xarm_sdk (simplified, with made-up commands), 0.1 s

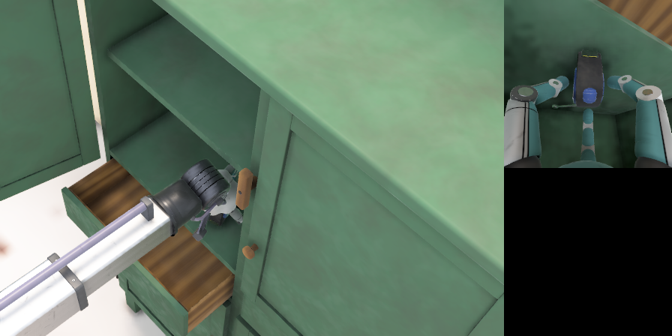R 186 -874 899, 26 -43 -87, 96 6 26, 66, tips 0 -41 147, 35 20 147, -36 21 147. Camera -446 -317 2176, 42 -41 -81, -62 -78 8
arm.set_servo_cartesian([185.9, -874.5, 899.3, 163.4, 25.4, 86.3])
arm.set_gripper_position(394)
arm.move_thumb(0.0, -40.8, 146.7)
arm.move_index(35.5, 20.3, 146.7)
arm.move_middle(-35.5, 20.6, 146.9)

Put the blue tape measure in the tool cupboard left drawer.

arm.set_servo_cartesian([186.0, -874.1, 899.3, 163.4, 25.4, 86.2])
arm.set_gripper_position(381)
arm.move_thumb(0.0, -38.8, 146.7)
arm.move_index(33.5, 19.3, 146.7)
arm.move_middle(-33.5, 19.6, 146.9)
